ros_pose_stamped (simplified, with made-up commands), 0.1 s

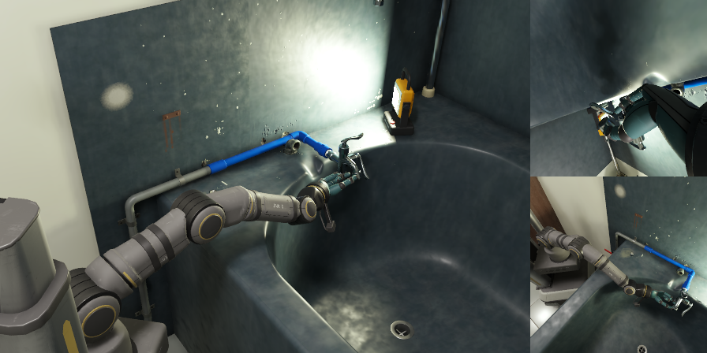R 665 -446 563, 56 -81 19, 79 45 -41, 17, tips 12 18 104, 13 58 105, 5 36 63. Camera -579 -432 1442, 80 13 -58, 17 -99 0
pose: {position: {x: 0.6654, y: -0.4459, z: 0.5630}, orientation: {x: 0.170, y: 0.614, z: -0.496, w: 0.591}}
gripper: {position: 0.0171}
thumb: {thumb_x: 0.0123, thumb_y: 0.0176, thumb_z: 0.1042}
index: {index_x: 0.0126, index_y: 0.0583, index_z: 0.1052}
middle: {middle_x: 0.0053, middle_y: 0.0364, middle_z: 0.0626}

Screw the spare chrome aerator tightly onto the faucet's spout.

pose: {position: {x: 0.6751, y: -0.4592, z: 0.5658}, orientation: {x: 0.170, y: 0.614, z: -0.495, w: 0.591}}
thumb: {thumb_x: 0.0125, thumb_y: 0.0191, thumb_z: 0.1041}
index: {index_x: 0.0126, index_y: 0.0601, index_z: 0.1047}
middle: {middle_x: 0.0052, middle_y: 0.0364, middle_z: 0.0627}
